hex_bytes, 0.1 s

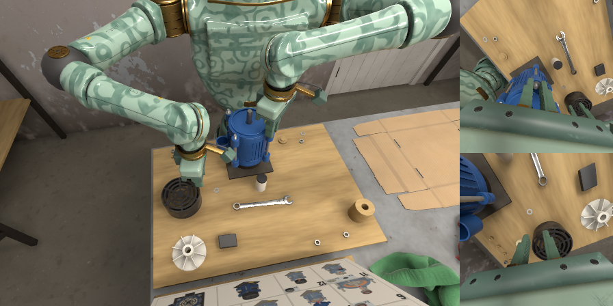R -91 558 326, 1 100 0, -7 0 -100, 27. L 97 471 412, 0 100 0, -56 0 -83, 14. Base. Camera 1483, -2 81 59, 100 2 0

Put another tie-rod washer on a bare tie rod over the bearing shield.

800800800800800800C1A7FB80380080C807801C89800800800
